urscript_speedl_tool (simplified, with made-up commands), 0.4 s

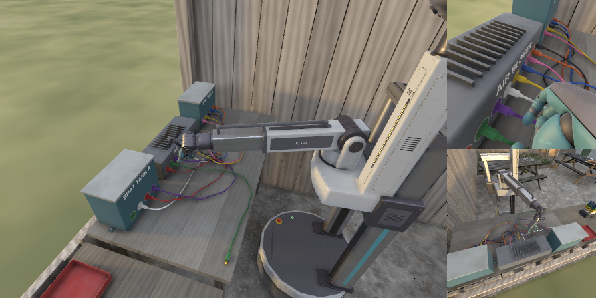R -209 805 924, -44 90 -3, 27 17 95, 9, tips 17 27 104, 17 68 105, 7 34 82, -8 31 75, -18 32 66. Base. Camera 902, 1 62 78, 100 -2 0

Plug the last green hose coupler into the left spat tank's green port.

speedl(in_tool([-0.019, -0.008, -0.056, 0.00, 0.00, 0.00]), a=5)
rq_move(228)
set_thumb([0.000, 0.000, 0.000])
set_index([0.000, 0.000, 0.000])
set_middle([-0.001, 0.003, 0.009])
set_ring([0.000, 0.001, 0.003])
set_little([0.000, 0.001, 0.009])
set_base([0.000, 0.000, 0.000])
